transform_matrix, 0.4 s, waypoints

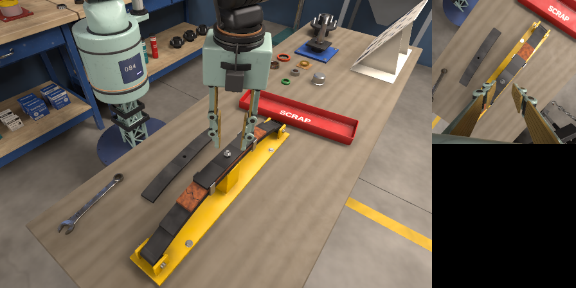R 914 -280 199, 0 0 -100, 85 53 0, 49. Camera 1173 -673 645, -43 56 -71, 78 62 2
matrix: -0.530 0.848 0.001 0.914 0.848 0.530 0.000 -0.280 0.000 0.001 -1.000 0.199; gripper: 0.049

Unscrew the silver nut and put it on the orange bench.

matrix: -0.517 0.856 0.000 0.905 0.856 0.517 0.000 -0.278 0.000 0.000 -1.000 0.171; gripper: 0.032
